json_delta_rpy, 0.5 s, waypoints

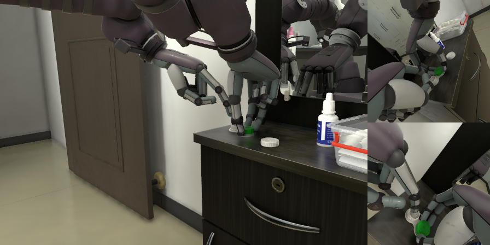R 675 -433 641, 2 2 -100, 99 -16 2, 22, tips 16 25 139, 24 63 140, 6 62 140, -9 37 58, -23 36 52. L 674 -320 652, 7 -18 -98, -39 90 -19, 0, tips 35 -88 105, 29 -117 140, 5 -31 67, -9 -29 61, -21 -31 56. Camera 92 -680 789, 81 54 -21, 55 -84 -4

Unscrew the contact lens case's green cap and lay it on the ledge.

{"right": {"position": {"x": 0.1, "y": 0.0, "z": -0.1}, "grip": 0.07, "thumb": {"thumb_x": 0.8, "thumb_y": 12.6, "thumb_z": -3.1}, "index": {"index_x": -1.7, "index_y": -7.5, "index_z": -2.8}, "middle": {"middle_x": -0.3, "middle_y": -6.1, "middle_z": -2.8}, "ring": {"ring_x": 0.0, "ring_y": -0.7, "ring_z": 0.2}, "little": {"little_x": 0.0, "little_y": 0.1, "little_z": 0.0}}, "left": {"position": {"x": 5.6, "y": -11.9, "z": -11.4}, "thumb": {"thumb_x": 0.0, "thumb_y": -0.2, "thumb_z": -0.2}, "index": {"index_x": -0.1, "index_y": -0.1, "index_z": 0.0}, "middle": {"middle_x": 0.0, "middle_y": 0.0, "middle_z": -0.1}, "ring": {"ring_x": -0.1, "ring_y": 0.0, "ring_z": -0.1}, "little": {"little_x": 0.0, "little_y": 0.0, "little_z": -0.1}}}
